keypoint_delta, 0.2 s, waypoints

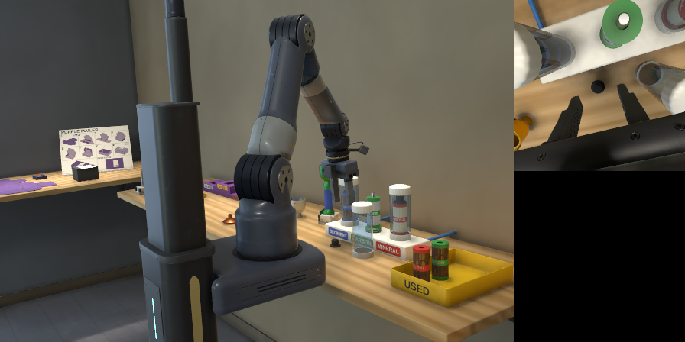R 236 361 1582, 9 99 6, 54 0 -84, 50. Base. Camera 503, -1 16 99, 100 5 0

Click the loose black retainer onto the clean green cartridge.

R484548503489500493489500493 B500500500
